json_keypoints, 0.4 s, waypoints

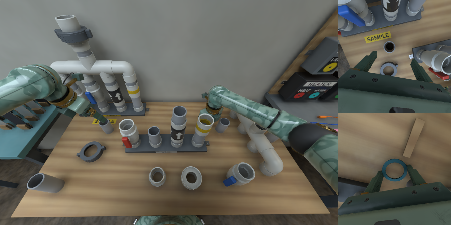R 557 -202 732, 1 1 -100, 50 -86 0, 67. L 493 311 888, 24 -12 -96, -43 -90 1, 94. Base. Head 0 50. Camera 183 0 1274, 64 0 -77, 0 -100 0
{"right": {"points": [555.7, -202.8, 852.1, 535.1, -164.5, 732.1, 578.8, -239.6, 732.1]}, "left": {"points": [464.7, 325.5, 1003.4, 468.9, 259.2, 888.2, 518.1, 362.3, 887.3]}, "base": [0.0, 0.0, 0.000], "head": [-0.002, 0.873]}

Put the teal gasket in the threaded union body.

{"right": {"points": [555.2, -202.8, 855.5, 536.0, -167.0, 735.6, 576.7, -237.1, 735.5]}, "left": {"points": [465.5, 325.2, 1003.2, 469.5, 259.0, 888.0, 518.7, 362.0, 887.1]}, "base": [0.1, 0.1, 0.000]}
